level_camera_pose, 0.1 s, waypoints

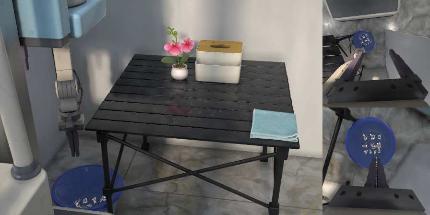R -305 808 1194, 0 100 -1, -100 0 -7, 2. L -446 464 1144, 0 100 0, -98 0 19, 80. Camera 1063, -1 47 88, 100 1 0
R424702549500600499400500493002 L389616536500600500402500519080

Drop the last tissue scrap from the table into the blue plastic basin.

R424706549500600500400500494005
